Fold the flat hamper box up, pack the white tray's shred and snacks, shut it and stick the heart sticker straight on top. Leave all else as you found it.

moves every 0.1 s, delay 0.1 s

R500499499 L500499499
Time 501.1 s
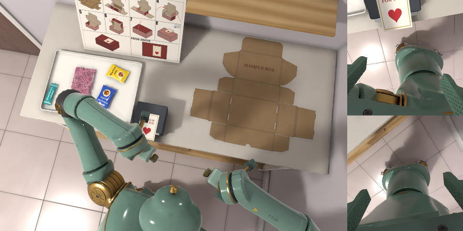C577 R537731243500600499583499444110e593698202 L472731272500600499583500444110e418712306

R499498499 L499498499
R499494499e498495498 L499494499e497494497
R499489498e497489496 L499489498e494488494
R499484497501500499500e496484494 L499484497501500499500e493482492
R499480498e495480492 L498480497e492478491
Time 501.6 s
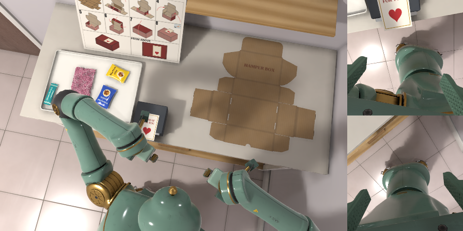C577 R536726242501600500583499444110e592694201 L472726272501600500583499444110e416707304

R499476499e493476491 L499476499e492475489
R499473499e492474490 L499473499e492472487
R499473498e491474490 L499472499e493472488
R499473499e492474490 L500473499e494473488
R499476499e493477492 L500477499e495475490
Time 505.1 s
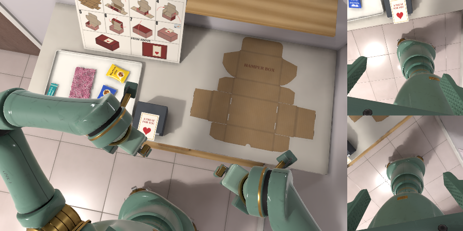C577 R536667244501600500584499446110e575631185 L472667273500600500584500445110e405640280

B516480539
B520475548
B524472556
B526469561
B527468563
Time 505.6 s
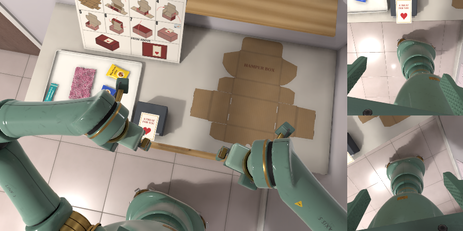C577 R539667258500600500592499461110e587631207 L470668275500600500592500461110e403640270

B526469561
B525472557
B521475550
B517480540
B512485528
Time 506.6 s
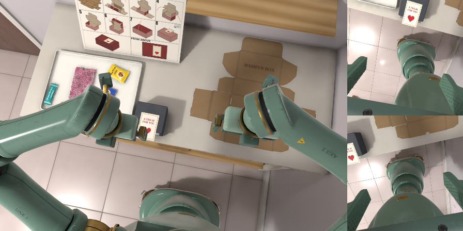C577 R538667275501600500598499482110e597631236 L467667276500600500598500482110e403640257

hold
hold
hold
hold
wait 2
R498501500500500501500
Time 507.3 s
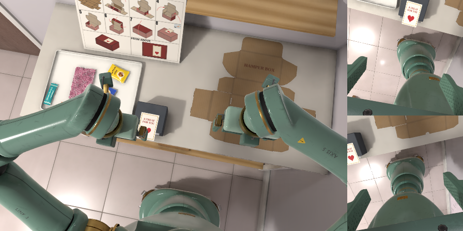C577 R539667276500600500598500482110e597631236 L468668277500600500598500482110e403640257

R495503501500501504500
R491505503499502507500
R487508505498504511500e507513508
R482510506497506515500e508517511
R476510507495509519500e510523513
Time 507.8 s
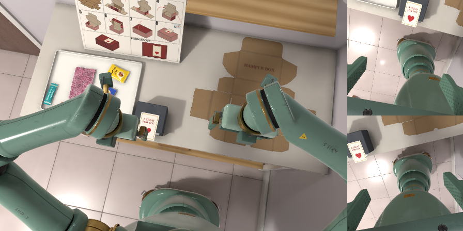C577 R533671278485599498596514477110e599637240 L468668277500600500598500482110e403640257

R472509508492511524500e512529515
R469506508489514528500e515536515
R467500509486518532500e517541514
R468493512481522535500e517544512
R471485515476525538500
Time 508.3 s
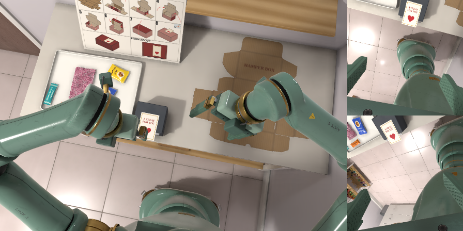C577 R518673282443582490574545450110e606655247 L468667277500600500598500482110e403640257

R479478521469528540500
R491471529463529542500
R506468538457530545500
R523469547453530546500
R542475556449528547500
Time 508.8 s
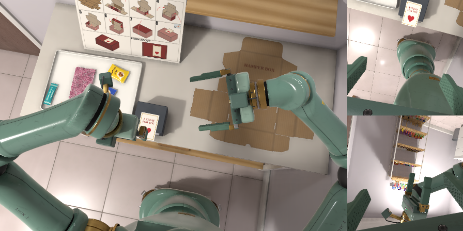C577 R513660296401516500504523403110e615682247 L468668277500600500598500482110e403641257

R560486561447526549500e514559481
R576501564446525550500e512558476
R589519562447523552500
R598536555450522552500
R603552546453522551500
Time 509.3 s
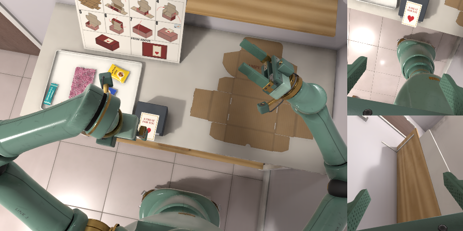C577 R549659328427462557488425434110e621708235 L468667277500600500598500482110e403640257

R603563534458522550500
R598571520463522548500e505534466
R592577508467522545500e505528466
R583575496472522541500e504522468
R573572488476522536500e503517471
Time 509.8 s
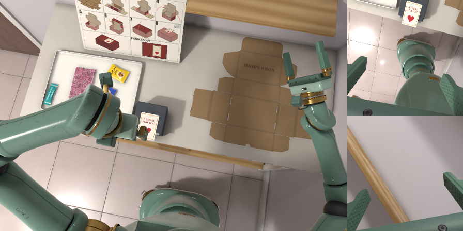C577 R599694341485480597550414490110e625723217 L468668277500600500598500482110e403640257

R562565482480520531500e503513474
R550555480484518525500e503510478
R500499500500500500500
hold
hold
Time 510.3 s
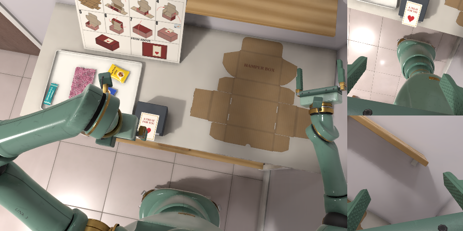C577 R616711338505497600571430495110e626726212 L468667277500600500598500482110e403640257

hold
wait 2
R505501501499502502500
R521507508497508507500e491506509
R539521515492516514500e481513520
R547541518485521521500e472516528
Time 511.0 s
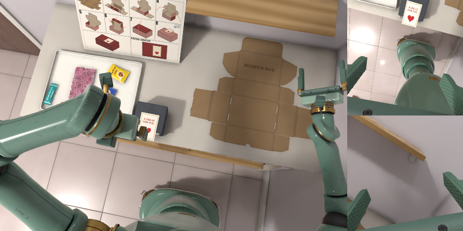C577 R621714340512501599575435491110e622728216 L468667276500600500598500482110e403640257

R539558515480521525500e467515531
R521561509480515524500e468512527
R505545503485508517500e477508518
R500522500492504508500
R500506499497502502500
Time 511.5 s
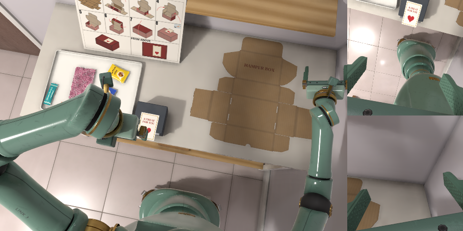C577 R634738346529537588591461486110e610733227 L468668277500600500598500482110e403640257

hold
hold
hold
L501500499
L503502499499499498500
L507505500497499496500e500504504
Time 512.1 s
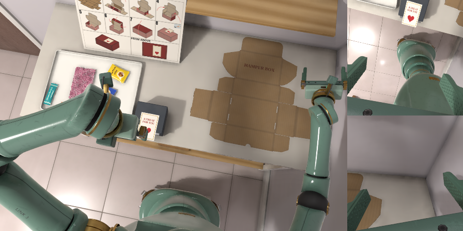C577 R634739346530539587591461485110e610733227 L468668276501600499598499482110e403641258

L510508500495498494500e500506505
L515510499493497492500e501508507
L520511498491495490500e501511509
L525512497488493488500e501513510
L530512495485490485500e500516511
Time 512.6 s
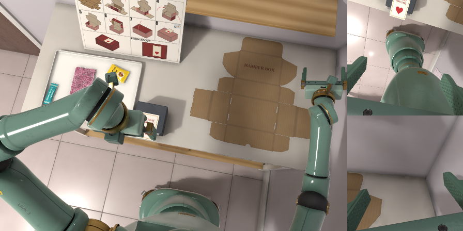C577 R634739346530539587591461485110e610733227 L476673276514598488598484489110e404645261

L535510493481487483500e500520513
L539505491477484481500e500522513
L542500492472480480500e499524512
L544494494466476480500e499527512
L544487499461474481500e498529511
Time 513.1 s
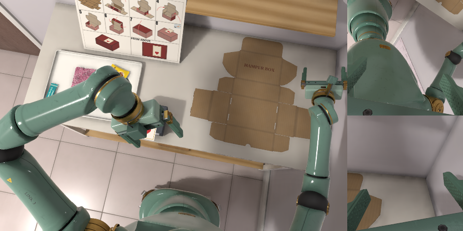C577 R634739346530539587591461485110e610733227 L496676273550577461586459529110e404656268

L542480507455471482500e498531510
L539475517449469484500e497532508
L533474531443468486500
L526478545439468488500
L518487558435468490500
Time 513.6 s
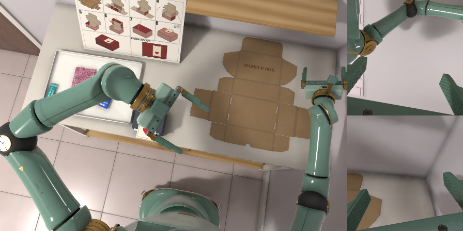C577 R634739346530539587591461485110e610733227 L516665282589517457544498590110e404672272

L510500568432469491500
L501515575431471492500
L493532577431472492500
L487548573432473493500
L481563564434475494500
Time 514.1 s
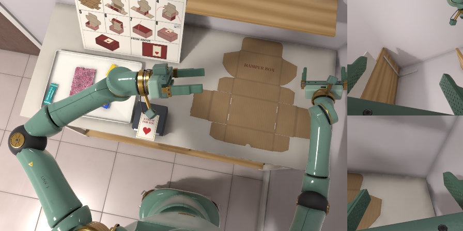C577 R634739346530539587591461486110e610733227 L518673318598483514509590543110e402688272

L477572552438476494500
L475578540442477495500
L475580527446479496500
L476577515452481497500
L477570506458482498500
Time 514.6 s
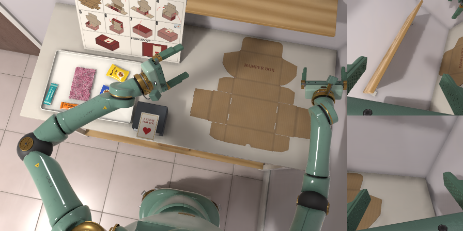C577 R634739346530539587591461486110e610733227 L505716340580519556522578442110e400701268

L479561499465485499500
L483550495471487500500
L487539493478490501500
L491527493485493501500
L494514496491496500500
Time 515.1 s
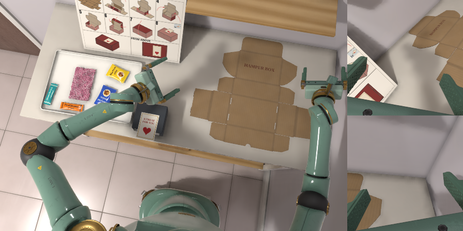C577 R634739346530539587591461485110e610733227 L497739338569545557538545419110e399706266

L498505498
hold
hold
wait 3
L499499499
hold
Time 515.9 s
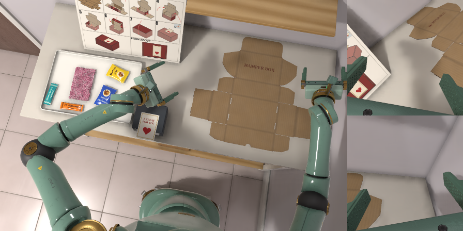C577 R634739346530539587591461485110e610733227 L496742337567548556540540418110e399706266

hold
hold
R497509489491503507473 L517505500491490501478
R494518477482505515460 L534510501482478502460
R493523472477507518460 L543512501479472502470
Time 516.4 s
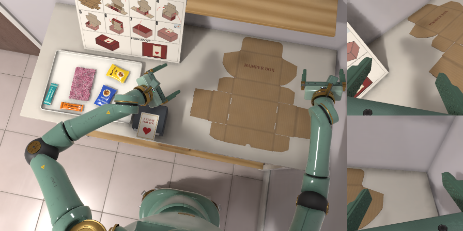C577 R633742341529552581594469486075e610733227 L502744337559556558551531420070e407710269

R493523472477507518460 L542511501479471502474
R492522471476507518461 L541512500478471502500
R492522470476507518463 L541511499478471502479
R491521470476507518500 L542511498478471502500
R491519472478506517500 L542511497478471502478
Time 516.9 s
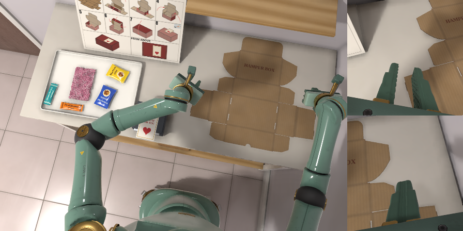C577 R629754327514586549598493483000e607731232 L524750337526580554585507448022e442713280

R494511482485504511500 L541511496479472502500
R497504492 L540509495480474502500
L526505495487483501500
L511501496
L500500499499498500500
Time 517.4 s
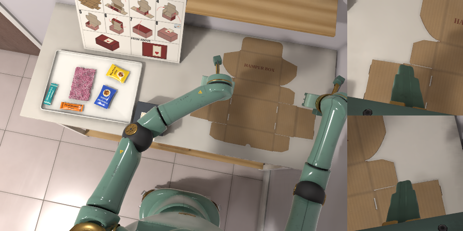C577 R627757322507593537598500480000e606729235 L539754335508593537598500480000e472707278

hold
hold
R500514502501500500500 L500516505505501499500
R499526505502500500500 L498532510509500498500
R498533506503500499500 L498542513510500498500e496518495
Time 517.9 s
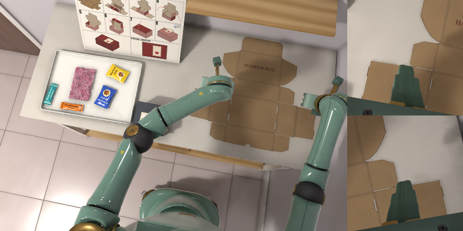C577 R627764324507592538598501480000e605730234 L539762338509590543598500480000e472710277

R498531507503500499500 L499540512510500498500e498516494
R498530505503500499500 L499536509509500498500e501515493
R499525503 L499531506507500499500
R499522501 L499525504504501499500
R500518500 L499520501
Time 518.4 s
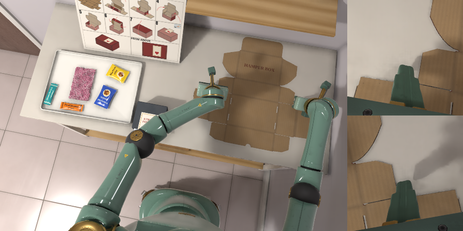C577 R626777326508591541598500480000e603733233 L538778342510584553598500480000e473717274

R500510499 L500511500
R500503499 L500503499
hold
hold
R499501496 L499501496
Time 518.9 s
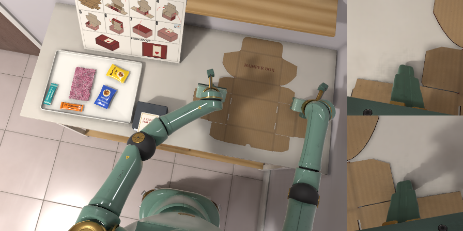C577 R626779326508591541598500480000e603733233 L538780342511584554598500480000e474717273

R498500492 L498500491
R495499484500499500500 L494500481499499500500
R491499477500498500500 L490500473499498500500
R489499474 L488500469
R489500475499498500500 L488500469500498501500e476510500
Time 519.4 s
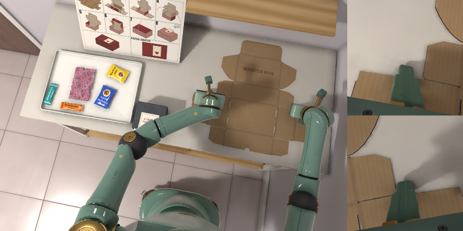C577 R623779317508590542598500481000e604740224 L535780333511584553598500481000e464723273

R490500475 L488500469500498501500
R490500475500498500500 L489500469499498500500
R489499475500498501500 L489500469499498500500
R489499475500498501500 L488500470
R489500475499498500500 L488501469500498501500
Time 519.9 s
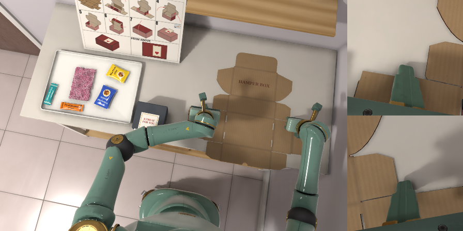C577 R618779305506590542599501485000e605746211 L529780317509584554599500484000e453728272

R490500477 L489501472e488509494
R494499485 L493501481e493504497
R498500494 L497500492499499500500
hold
hold
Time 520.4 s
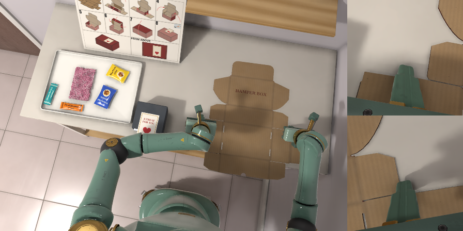C577 R615779298506591542599500486000e605748205 L527780309508584554599500486000e450731270

L500500500
R498498497500499501500 L501498500500501500500
R490488487498500504500 L505489498500507501500
R481479473496500508500 L511480497499514501514
R474482461495500509500 L519483494499524502508
R470492454496499508500 L526492493499532503511
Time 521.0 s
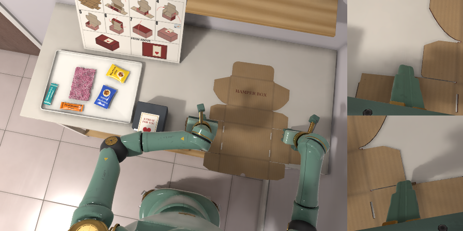C577 R610774291499592539599507486000e606749200 L530775308514585552596501472008e450727272

R469499450497499508500 L529499491498535503500
R469501449497499508500 L529499491498536502505
R469501449497499508500e496502455 L528500491498536502500
R468501449498499508500e492501455 L527500491498536502504
R468501449498499507500e490499453 L527500490498536502500
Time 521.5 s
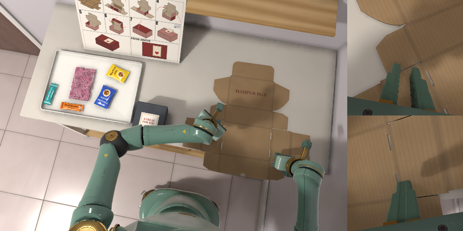C577 R594773265486593535597519486000e604750176 L544775304537588531561503421020e453721276

R468503452498499507500e486497454 L526500490499535503505
R471509461500500506500e474500457 L526500490499535503500
R474518473503501504500e459505462 L525500490498535502503
R478531492507502501500 L521503491498530502500
R482541508510503498500 L515505493499523502500
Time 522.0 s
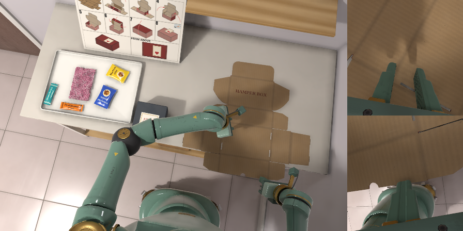C577 R580779246478590537595528486000e588752156 L558775299543590501502501400028e467717276

R486544517512503496500 L508508496500513501500
R488539519512503496500 L503511499
R493524518 L500513501
R498505515503501499500 L500512500
R500487505501500501500 L500507500
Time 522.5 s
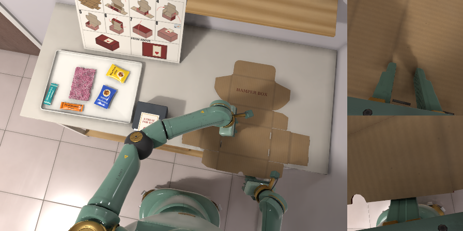C577 R574796254484584551595526486000e573754155 L561780297542591494486500401029e472719273

R499476497499500502500e503500502
R499472495495499504500e509502507
R500470496492498505500e518504516
R501470499490497506500
R501470503489496507500
